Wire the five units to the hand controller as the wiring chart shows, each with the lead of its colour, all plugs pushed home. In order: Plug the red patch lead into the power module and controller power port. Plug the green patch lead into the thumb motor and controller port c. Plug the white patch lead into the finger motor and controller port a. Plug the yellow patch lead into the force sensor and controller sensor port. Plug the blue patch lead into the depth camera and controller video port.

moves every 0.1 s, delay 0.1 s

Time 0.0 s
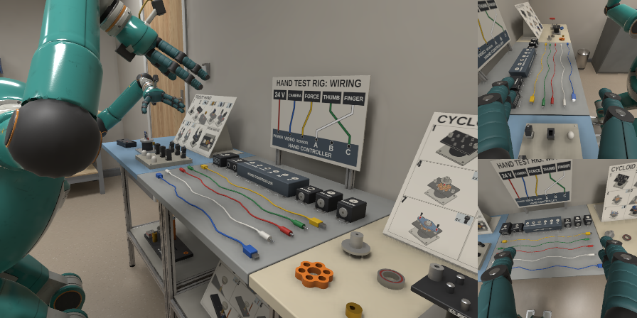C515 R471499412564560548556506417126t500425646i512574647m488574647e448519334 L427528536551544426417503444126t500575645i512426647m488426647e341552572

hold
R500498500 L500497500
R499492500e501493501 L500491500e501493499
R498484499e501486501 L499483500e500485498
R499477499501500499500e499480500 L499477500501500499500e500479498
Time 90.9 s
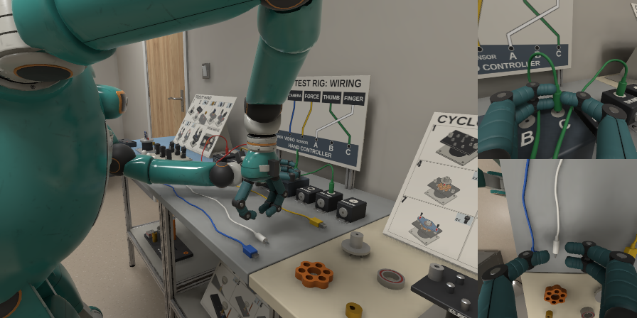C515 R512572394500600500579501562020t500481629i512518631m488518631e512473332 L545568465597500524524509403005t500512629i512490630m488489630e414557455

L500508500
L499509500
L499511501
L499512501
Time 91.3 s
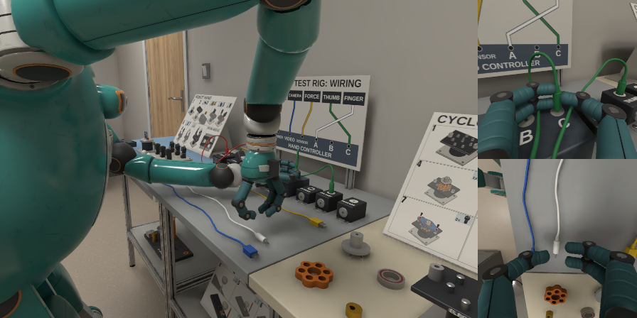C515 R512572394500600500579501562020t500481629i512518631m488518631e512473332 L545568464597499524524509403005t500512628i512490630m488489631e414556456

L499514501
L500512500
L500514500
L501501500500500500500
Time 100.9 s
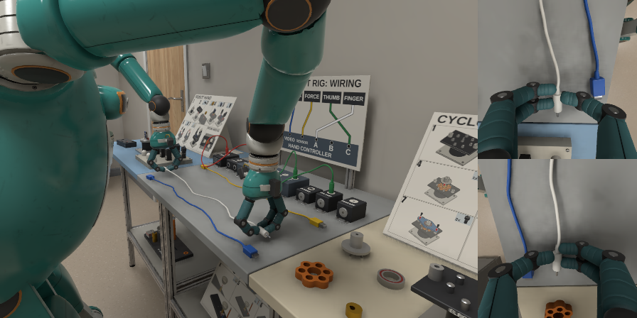C515 R513579393498600503582500557005t500488628i512510630m488511630e513477331 L435579505509600496415505448005t500512629i512491630m488489630e379470528

R518468507517519508500 L534462482488507472500
R523471509520520508500 L539465482489508470500
R525477509522522506500 L542473483490509470500
R527478510523523504500 L544476484492509470500
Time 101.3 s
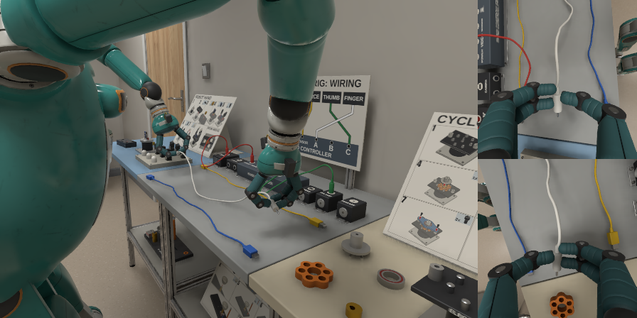C515 R520565396491595528594499534005t500488628i512510630m488511630e507473318 L450562496546586478417532454005t500512629i512491630m488489630e365468528

R523484508519518502500 L538483487494506475500
R518490506515514500500 L530490491495503481500
R515493506513513499500 L526493492495501484500e500532505
R514494506513512499500 L524493493495501484500e494544505
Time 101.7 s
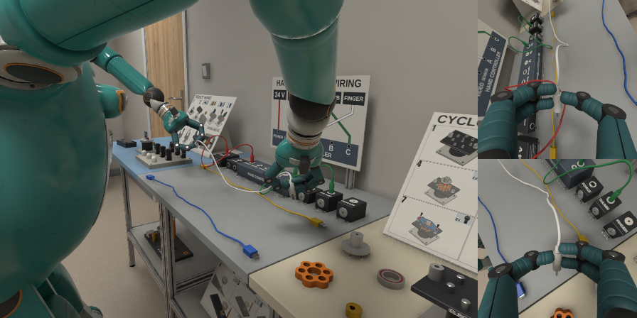C515 R530558401500583556600497505005t500488628i512510630m488511630e503474309 L467554491571562466429557458005t500512629i512491630m488489630e367475529

R515494506512511499500e497500496 L523495494494499484500e493550503
R515495506512511498500 L524495494493497484500e494555499
R515495506512512497500 L525494492492497484500e494564494
R514498505511512497500 L524497494490494484500e493572488
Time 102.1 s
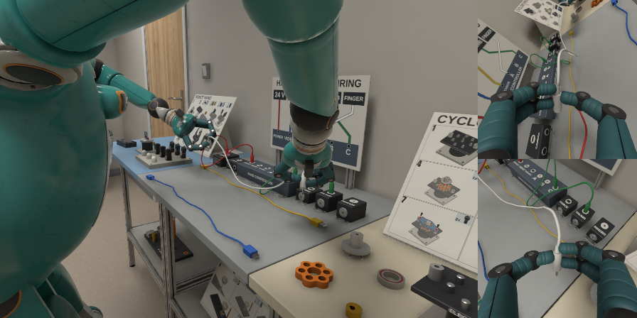C515 R537554404513571569599495487005t500488628i512510630m488511630e501474307 L479550487583541462445568452005t500512629i512491630m488489630e365496530

R514497507511511497500 L524498495486491483500e494578479
R515495508512511496500 L525496495483488482500e496585465
R515500507511511495500 L524501496479485483500e500586453
R517497507510512494500 L524499497477483484500e507572450
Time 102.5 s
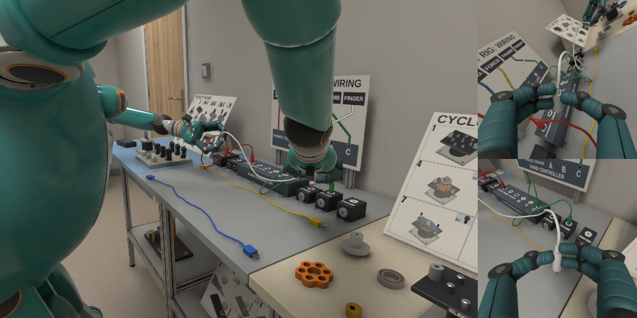C515 R543553407526559576596495471005t500488628i512510630m488511630e503473310 L488549485593516466465568436005t500512629i512491630m488489630e363529521

R516500507510512494500e511502518 L525501495476481485500e518554454
R518500508511513493500 L528501494476480486500e526546450
R521501510512514492500 L532502493476479488500e534542440
R523504511513516490500 L536504493476477491500e542534436
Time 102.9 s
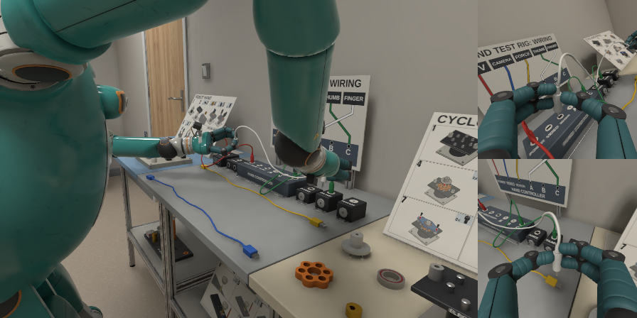C515 R551552411547541578587493451005t500488628i512510630m488511630e507474317 L501548483598483496504542409005t500512629i512491630m488489630e370555500

R526505514514518488500 L541506493478475496500e551522435
R529508516513519487500 L545509494479474501500e558509436
R528509517512517487500 L543511496482477506500
R526512516510515488500 L539515498486481510500
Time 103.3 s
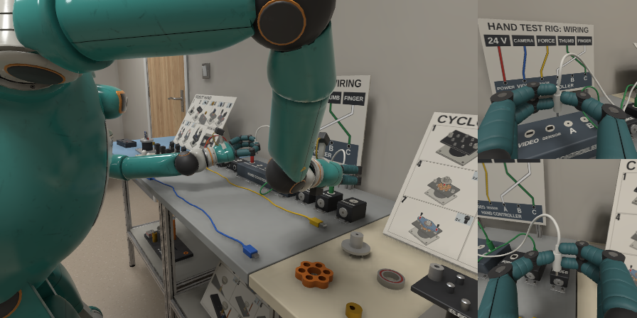C515 R564553416571517569570492430005t500488628i512510630m488511630e514485331 L518551482591481538540510409005t500512629i512491630m488489630e391566472

R522513514506511491500 L531518501493487510500
R518513513503506495500 L524517504499494509500
R511508508 L514511504501499506500
hold
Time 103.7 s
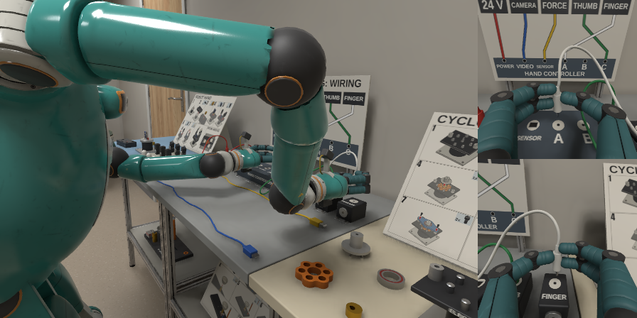C515 R574558422582500557557491418005t500488628i512510630m488511630e516500345 L531559483582498557557507418005t500512629i512491630m488489630e408560460

L501500499500500501500
hold
hold
hold
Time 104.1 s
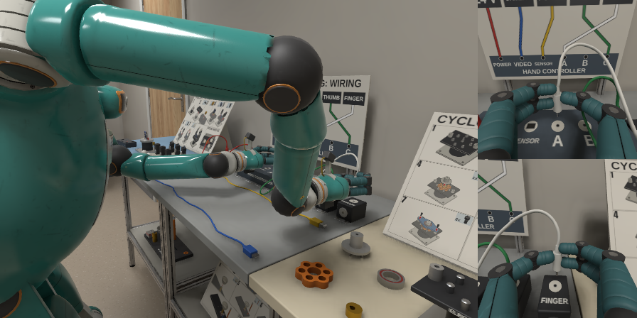C515 R575559423582500557557491418005t500488628i512510630m488511630e516501345 L532560483582500557557509418005t500512629i512491630m488489630e410559460

L500499500
hold
hold
R500504501499500500500 L500503500
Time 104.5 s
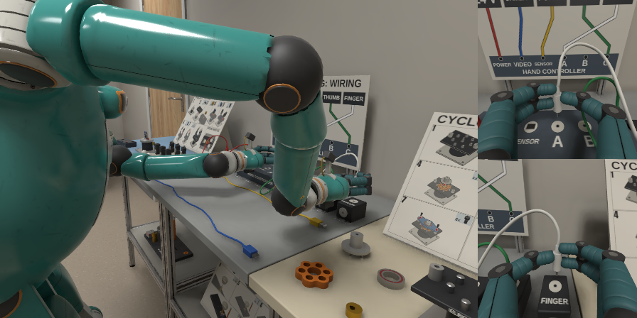C515 R575559423582500557557491418005t500488628i512510630m488511630e516501345 L532560483582500557556508418005t500512629i512491630m488489630e410559460

R499508501498500499500e500503507 L500507501
R499510501498500499500 L500509501499500499500
R500509501499500499500 L500508501
R500506500 L500505500
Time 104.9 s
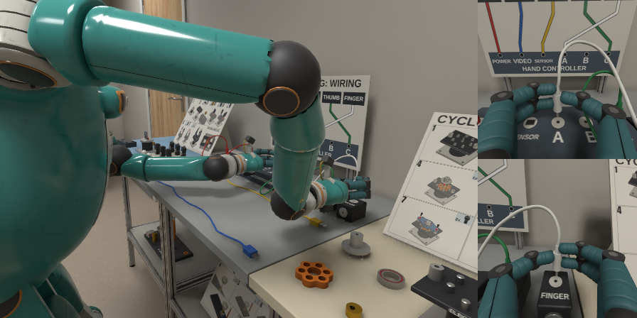C515 R575562423582500557557489419005t500488628i512510630m488511630e515502347 L532563484582500557557507418005t500512629i512491630m488489630e410559460

hold
R500500500
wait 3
L500501500
R499502500 L500503500
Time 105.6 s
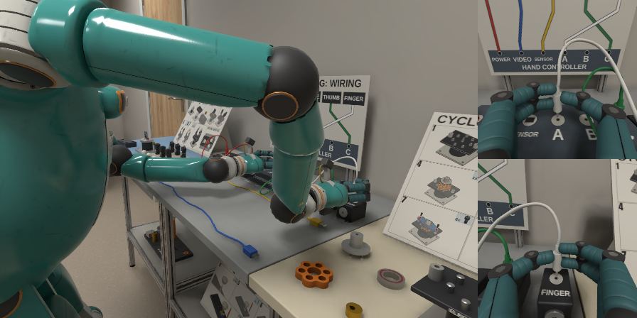C515 R575563424582500557557488419005t500488628i512510630m488511630e515503348 L532564484582500557557507418005t500512629i512491630m488489630e410559460

R499504500 L501504500
R499504500 L501504500
R500504500 L500504500
R500504500 L500505500
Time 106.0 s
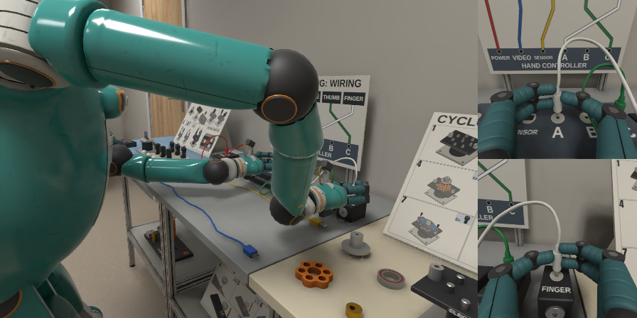C515 R574565423582500557557488419005t500488628i512510630m488511630e515504348 L532565484582500557557507418005t500512629i512491630m488489630e410559460

R500504501 L500506500
R500505500 L500506500
R500507500 L500507501
R500507500 L500507501
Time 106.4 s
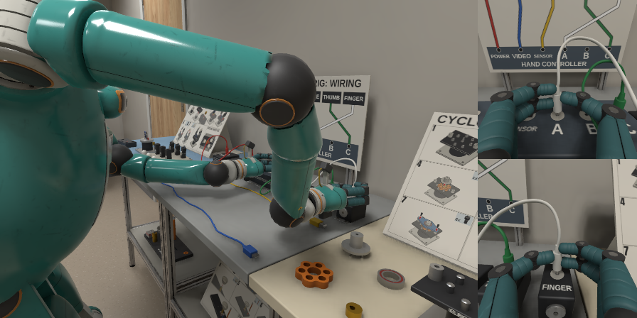C515 R574566424582500557557488418005t500488628i512510630m488511630e515506349 L532566484582499557557507418005t500512629i512491630m488489630e410559460

R500507500 L501507501
R500508500 L501508501
R501501500500500500500 L501501500
R500500500 L500500501
